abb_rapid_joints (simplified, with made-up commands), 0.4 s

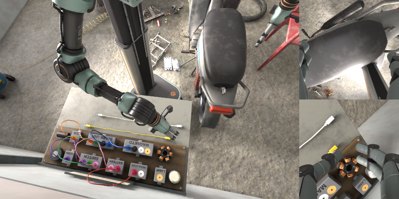R joints -18 31 110 36 -64 12, 426 -320 137, 41 18 -90, 91 -9 40, 23, tips 0 -20 145, 12 19 146, -12 20 147. L joints 19 16 94 16 -112 91, 502 326 221, 0 0 -100, 0 -100 0, 126, tips 0 75 145, 12 -74 147, -12 -74 147. Torso joints 917. Base. Camera 501 -447 844, -32 24 -91, 76 64 -10
T_ROB_R: MoveAbsJ [-17.7,30.8,110.1,35.7,-64.0,11.8], v10, fine, tool0;
T_ROB_R: g_MoveTo 22.8;
T_ROB_R: Set_thumb [0.0,-20.3,145.4];
T_ROB_R: Set_index [11.5,19.2,146.5];
T_ROB_R: Set_middle [-11.5,20.0,146.6];
T_ROB_L: MoveAbsJ [18.6,15.6,93.8,16.1,-112.2,91.1], v10, fine, tool0;
T_ROB_L: g_MoveTo 126.1;
T_ROB_L: Set_thumb [0.0,75.1,145.4];
T_ROB_L: Set_index [11.5,-74.1,146.5];
T_ROB_L: Set_middle [-11.5,-74.1,146.5];
Set_torso [917.1];
Set_base [0.0,0.0,0.0];

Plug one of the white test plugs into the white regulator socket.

T_ROB_R: MoveAbsJ [-21.4,19.0,92.7,60.6,-36.7,-3.7], v300, fine, tool0;
T_ROB_R: g_MoveTo 22.5;
T_ROB_R: Set_thumb [0.0,-20.9,145.2];
T_ROB_R: Set_index [11.5,18.5,146.5];
T_ROB_R: Set_middle [-11.5,19.7,146.5];
T_ROB_L: MoveAbsJ [18.7,15.6,93.6,16.0,-112.2,91.1], v10, fine, tool0;
